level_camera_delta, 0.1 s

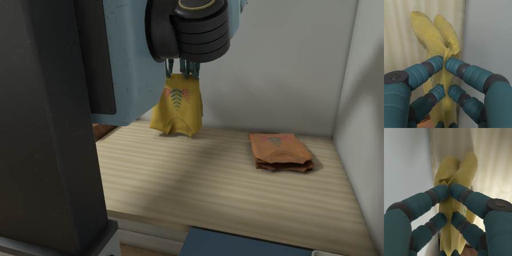R -5 208 1037, 8 97 25, -29 26 -92, 0, tips 18 -6 131, 19 9 132, -19 8 133, -19 -8 131. L -109 208 1070, 8 96 25, 29 -26 92, 0, tips 17 4 130, 19 -10 133, -19 -9 132, -19 7 131. Base. Camera 465, -1 38 93, 100 2 0

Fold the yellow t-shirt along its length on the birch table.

R499504496500500500500t500531478i500456462m500456462r500540467 L499504496t501472480i500545463m500542465r500460466 B500500500
